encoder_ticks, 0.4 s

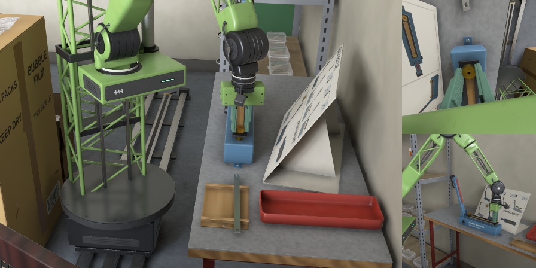R joints 0 35 111 0 35 -151, 792 0 85, 0 0 -100, -48 -88 0, 25. Torso joints 560. Base. Camera 1802 -841 757, -72 51 -46, 57 82 2
2048,2446,3305,2046,2442,327,25,560,0,0,2048

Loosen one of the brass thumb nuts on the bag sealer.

2048,2447,3302,2045,2449,164,36,560,0,0,2048
